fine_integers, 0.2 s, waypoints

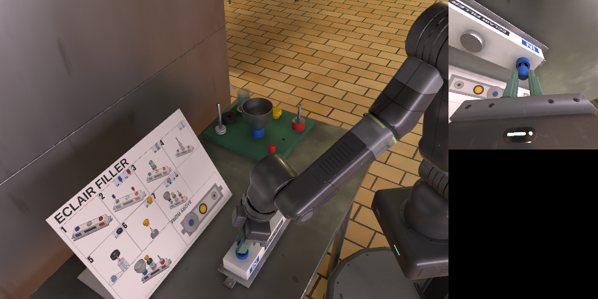R 595 93 941, 32 -2 -95, 4 100 0, 19. Camera 625 575 1668, -2 -74 -67, -99 8 -7
59465,9316,94136,514,28160,-138,1881

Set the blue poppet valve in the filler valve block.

59471,9283,92380,594,28180,-104,1639
